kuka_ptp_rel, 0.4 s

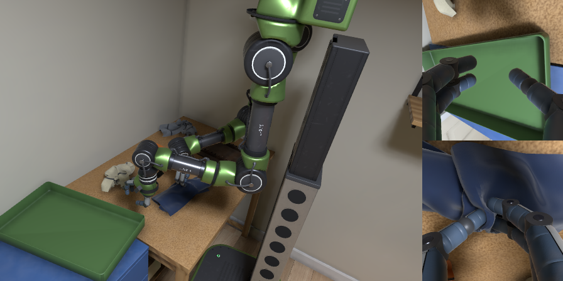R joints -49 9 72 -23 -112 -36, 359 34 76, 3 2 -100, 13 99 2, 0, tips 0 -14 143, 12 2 147, -12 4 144. L joints 17 -11 110 -4 -105 -34, 437 298 172, 52 -14 -84, -81 22 -54, 36, tips 0 27 145, 12 -26 146, -12 -26 147. Torso joints 816. Base. Camera -34 956 939, 25 -81 -52, -92 -37 13

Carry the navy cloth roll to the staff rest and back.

R: PTP_REL {A1 0.61, A2 1.49, A3 -2.60, A4 0.07, A5 0.23, A6 -0.53}
R: GRIP(0.2)
L: GRIP(36.0)
